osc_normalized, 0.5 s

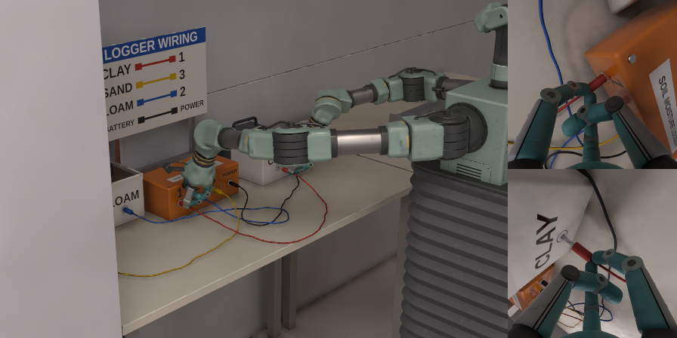R 628 106 901, 35 26 -90, -94 5 -35, 15, tips 0 28 101, 9 3 144, -9 3 144. L 666 495 908, 41 2 -91, 91 3 41, 16, tips 0 -27 99, 9 -8 145, -6 -7 144. Base. Camera -900 1849 1821, 65 -67 -37, -72 -70 0

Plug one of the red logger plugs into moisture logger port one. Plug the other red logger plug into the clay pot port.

[0.000, 0.000, 0.000, 0.000, 0.000, 0.000, 1.00, 0.000, 0.000, 0.000, 0.000, 0.000, 0.000, 0.000, 0.000, 0.000, -0.011, 0.000, -0.005, -0.009, 0.007, 0.001, 1.00, 0.000, 0.000, 0.000, 0.000, 0.000, 0.000, 0.000, 0.000, 0.000, 0.000, 0.000, 0.000]
